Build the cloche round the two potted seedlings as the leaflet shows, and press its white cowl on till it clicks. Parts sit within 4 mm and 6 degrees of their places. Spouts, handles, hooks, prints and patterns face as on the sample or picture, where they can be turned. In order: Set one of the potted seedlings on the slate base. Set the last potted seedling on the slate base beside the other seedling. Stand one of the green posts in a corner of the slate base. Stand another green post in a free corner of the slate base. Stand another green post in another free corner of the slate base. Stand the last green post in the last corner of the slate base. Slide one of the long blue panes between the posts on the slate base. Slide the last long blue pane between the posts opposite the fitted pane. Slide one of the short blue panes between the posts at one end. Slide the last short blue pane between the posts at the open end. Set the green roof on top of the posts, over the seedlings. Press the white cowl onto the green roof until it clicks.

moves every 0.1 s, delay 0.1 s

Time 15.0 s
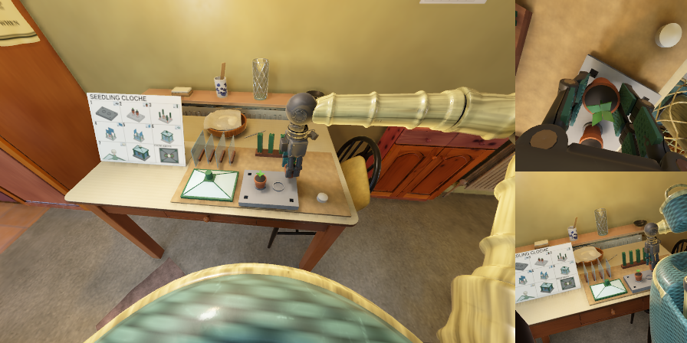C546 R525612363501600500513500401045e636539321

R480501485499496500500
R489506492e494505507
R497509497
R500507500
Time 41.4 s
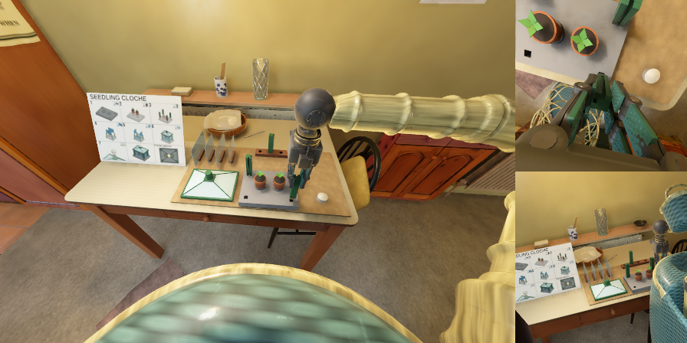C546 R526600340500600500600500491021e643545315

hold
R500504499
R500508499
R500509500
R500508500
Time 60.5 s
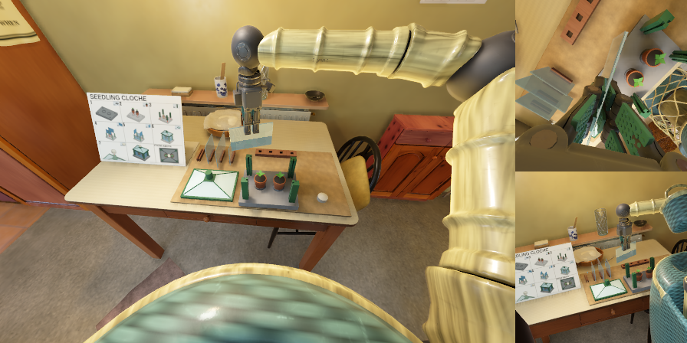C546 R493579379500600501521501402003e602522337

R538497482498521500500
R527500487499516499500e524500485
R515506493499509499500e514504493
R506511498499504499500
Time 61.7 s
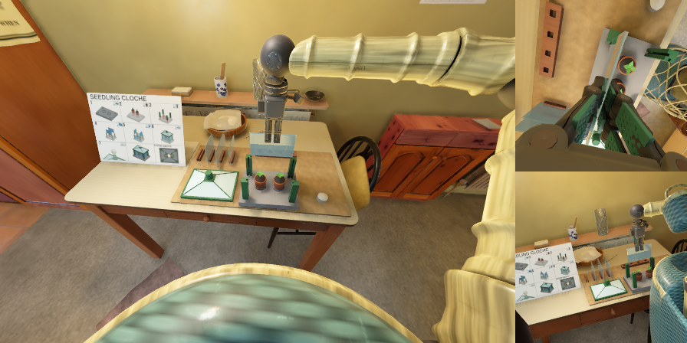C546 R508583371500600499491499400003e619521327

R499507500
R500506500
R500503499
hold
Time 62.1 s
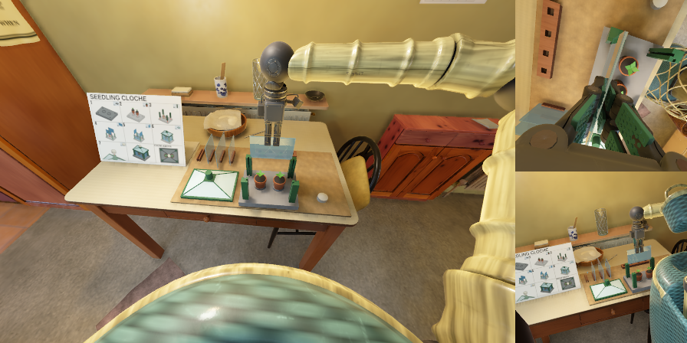C546 R508586371500600499491499400003e619523327

hold
hold
R500505500
R500512500
R500520500
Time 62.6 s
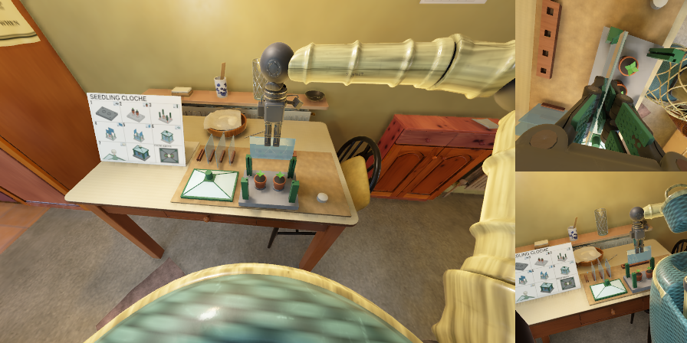C546 R508587371500600499491499400003e619523328

R499526500
R499529500
R500529501
R500527500499501500500e500516507
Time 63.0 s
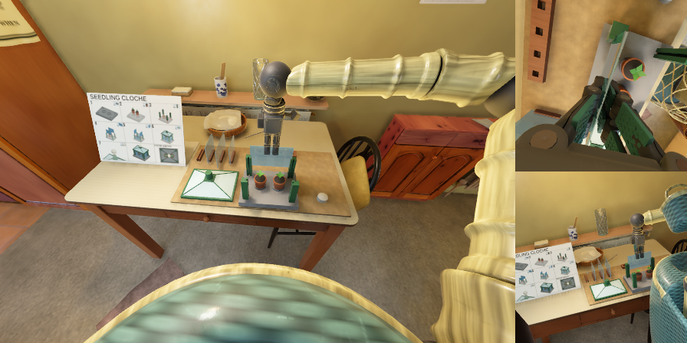C546 R508597371501600499491499400003e619527330

R500524500
R500518500
R500511500
R500505499
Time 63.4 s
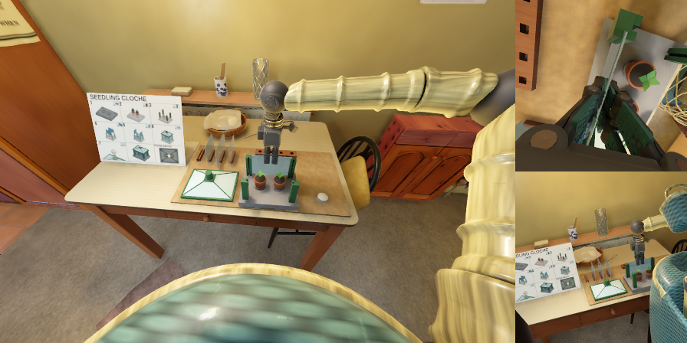C546 R508608371501600498490498400003e619533332

hold
hold
hold
R499501500500500500518
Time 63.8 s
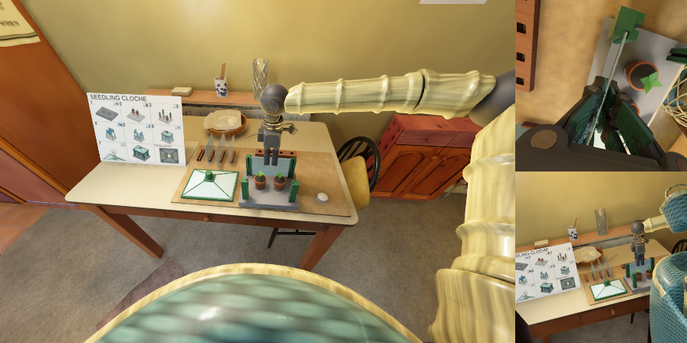C546 R508609371501600498490498400003e619533332

hold
hold
R500499500
hold
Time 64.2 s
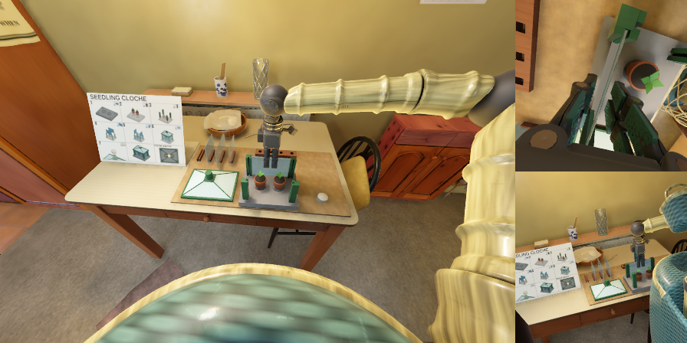C546 R508610371501600498490498400024e619533332

hold
hold
R500494500
R499486500
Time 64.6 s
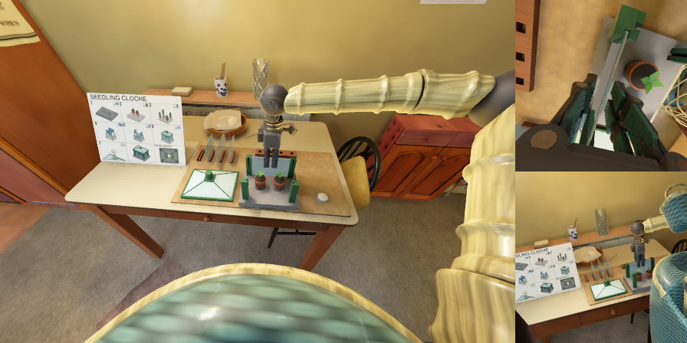C546 R508609371501600498490498400024e619533332

R498476501500498500500
R495470503500496500504
R487474508500490500500
R477481514500482500500
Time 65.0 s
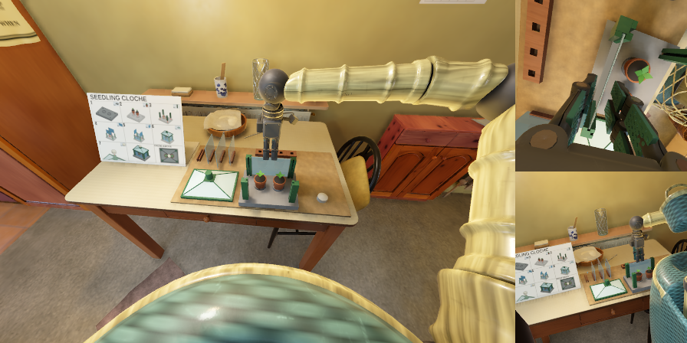C546 R507599373500600498495498400027e618529331

R467492520500475500500
R462500524500470500500e463511525
R459504526501467500500e460515526
R458505527501466500500
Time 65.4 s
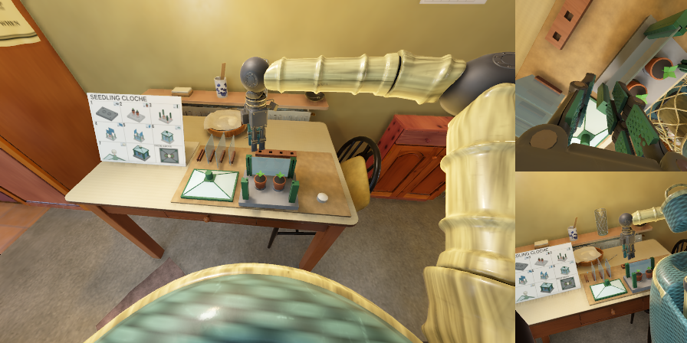C546 R493596382501600498534498406028e606530339

R458504527501466500500
R458504526501466501500
R458504527501467501500
R459504527501467500500
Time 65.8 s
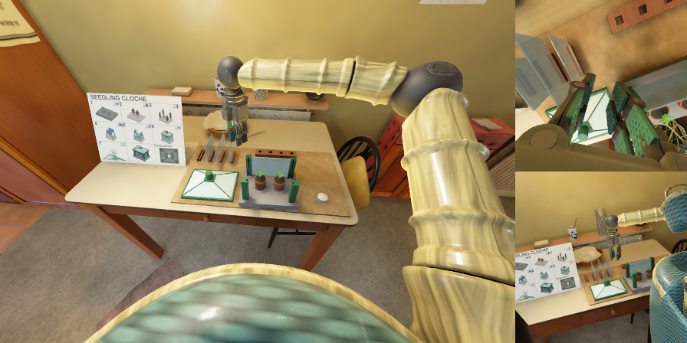C546 R474598394500600499576499435028e587536348

R460504526501468500500
R462504524501469501500
R470505519501475501500
R479506514501483500500
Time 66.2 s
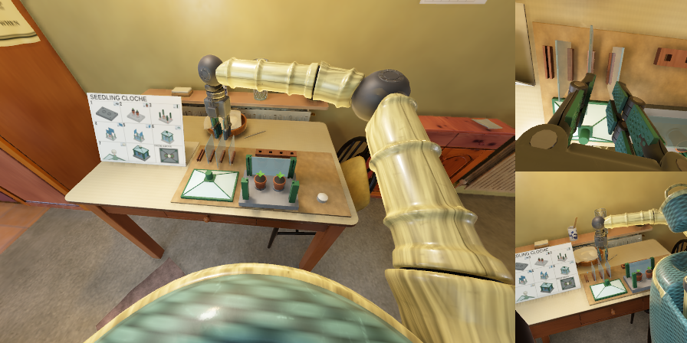C546 R458599404500600499597499476028e568541354

R488509508501491500500
R496510503
R500507500501499500500
hold
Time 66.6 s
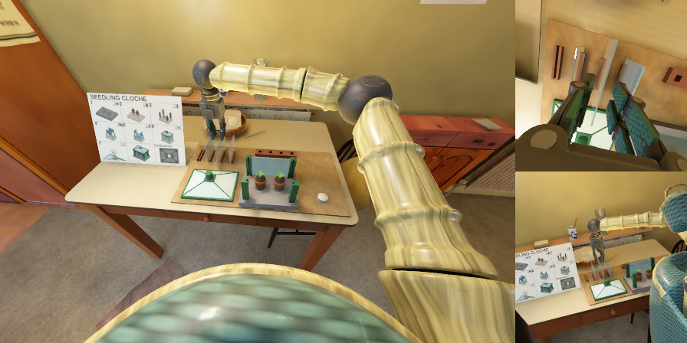C546 R454603407501600499599499488028e561544356

hold
hold
R499506500500500501500
R499513499500499501500
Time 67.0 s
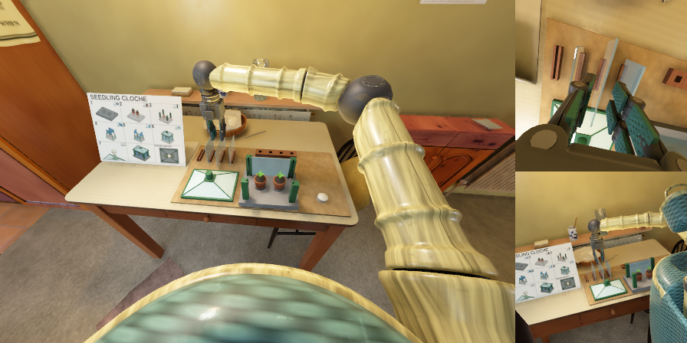C546 R454603407500600500599500488028e561544356

R499520499
R499523499
R499520499
R500516500
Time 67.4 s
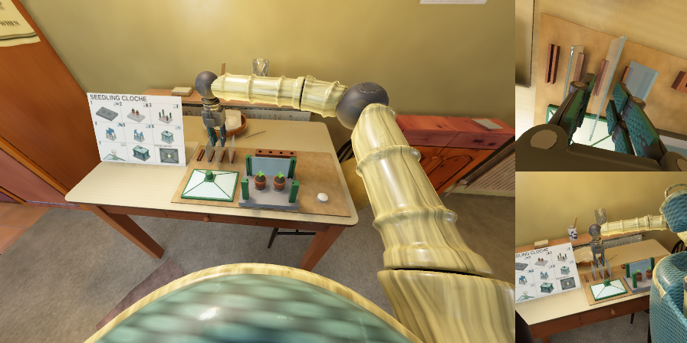C546 R453612407500600499599500489028e561548357

R500509500
hold
hold
R500499499500499500472
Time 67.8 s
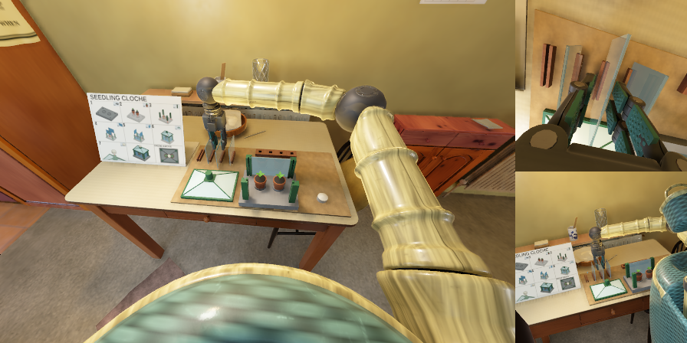C546 R453616407500600500599500489028e561551357

hold
hold
hold
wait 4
R500493500
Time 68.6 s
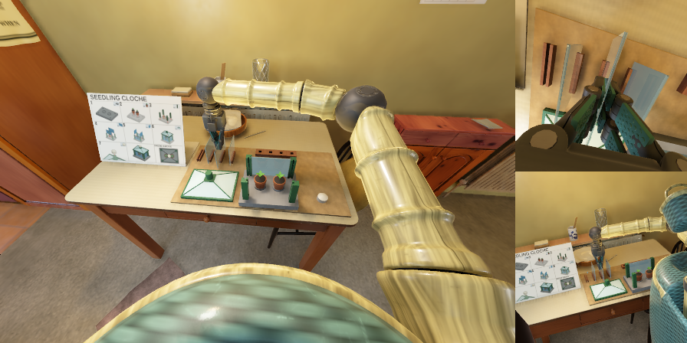C546 R453615407500600499599500490003e562551357

R500484500
R500470500e499489498
R500459499500501500500
R503453496500503500500
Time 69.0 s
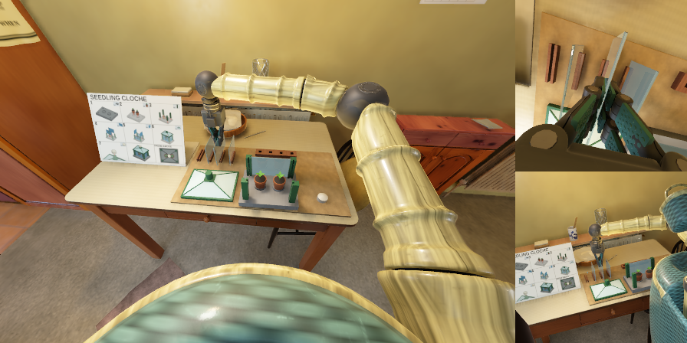C546 R453609407500600500599500490003e562548356

R507452490500506500500
R516461480500513500500
R524472471499520500500
R530482465499524500500
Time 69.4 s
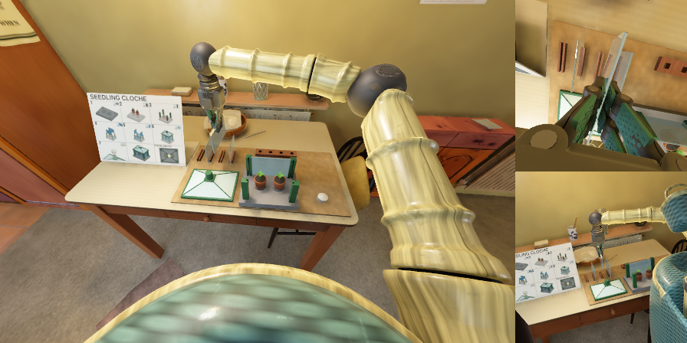C546 R457589402500600500598500479003e566537353

R533488461499527500500
R534491459499528500500
R534492458499529500500
R534492459499529499500
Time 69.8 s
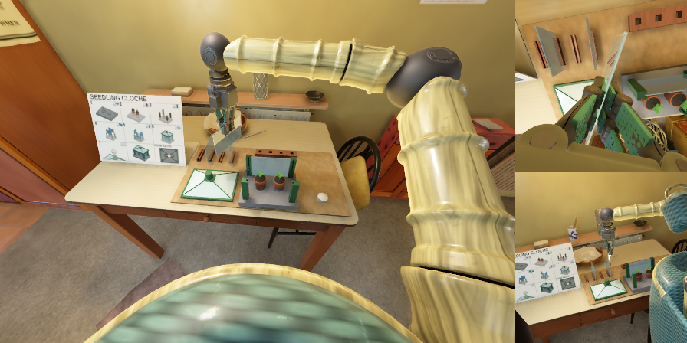C546 R470583386499600501583501444003e583529347

R533491459499529499500
R534491458499529500500
R534492458499529500500
R534492459498528500500e536487474
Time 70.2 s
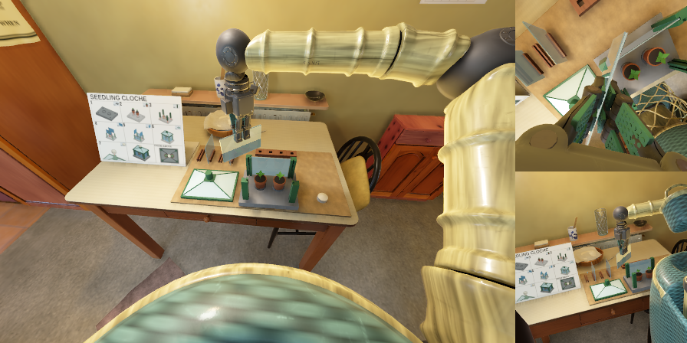C546 R484579368500600501552501414003e600520337

R533491460498528500500e535487473
R533491461499528500500e533486471
R530493463499525500500
R522502472499519499500
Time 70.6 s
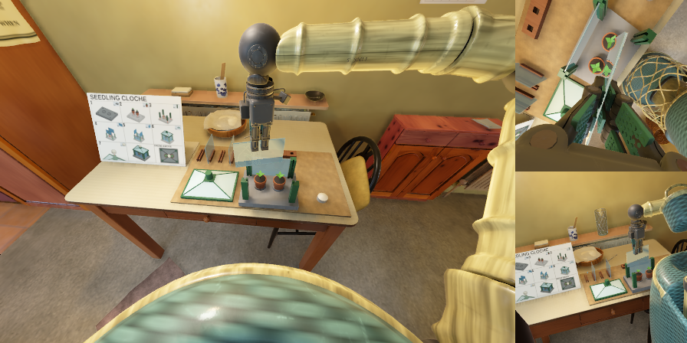C546 R499575351500600500512500401003e615514325

R514511483499513499500
R506517492
R502515498
R501509499
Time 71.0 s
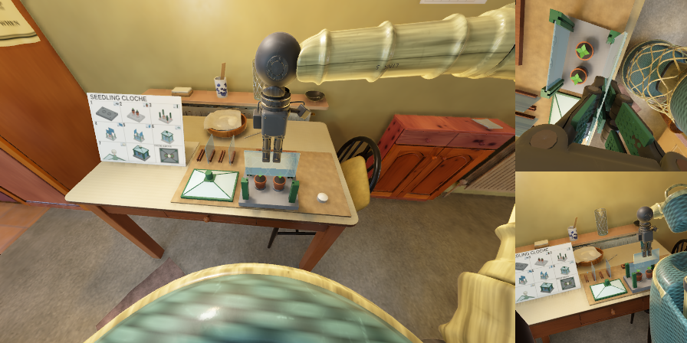C546 R505579342500600500492500400003e622512319

R500503500
hold
hold
R499504500500501500500
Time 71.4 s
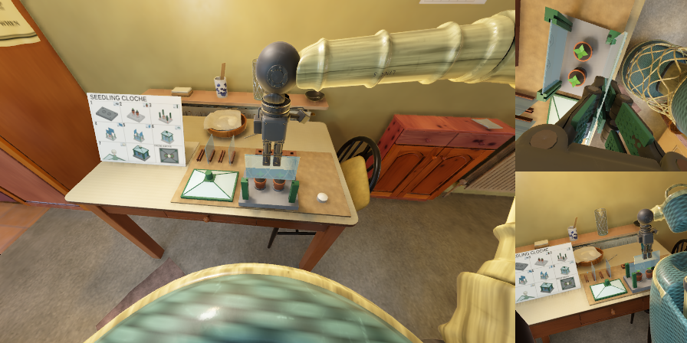C546 R506581342501600499492499400003e622513319

R499507500
R499508500
R499507500
R499506499
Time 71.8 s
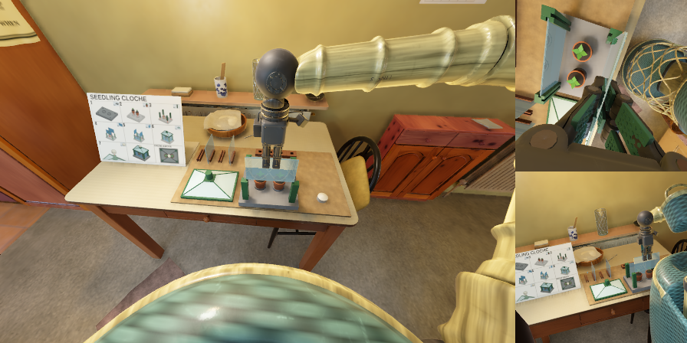C546 R505584342501600499491499400003e622514320

R500505499
R500503500
hold
hold
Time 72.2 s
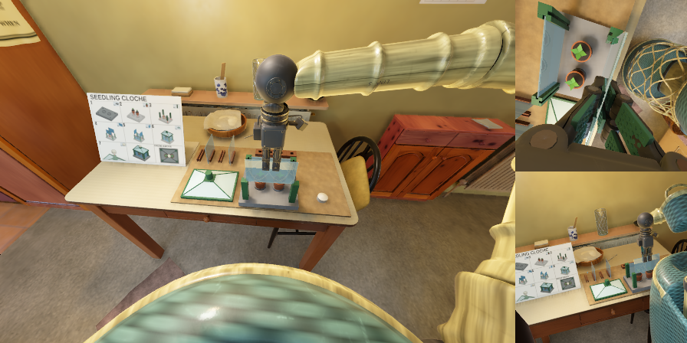C546 R505586342500600499491499400003e622515321

hold
R500505500
R500512500
R500520500
R499526499e502514508
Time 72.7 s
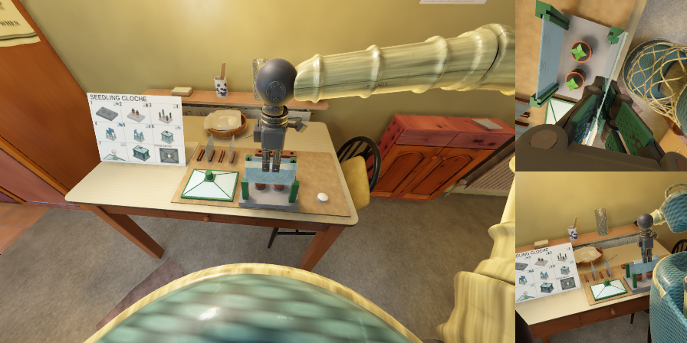C546 R505588342501600499491499400003e622516321

R499529499
R500529500499500501500
R500527500
R500524500500500500500
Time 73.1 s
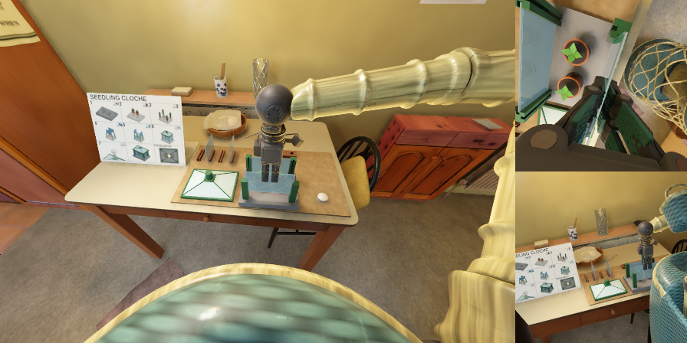C546 R505601342500600499491499400003e622522325

R500518500
R500511500
R500505499
hold
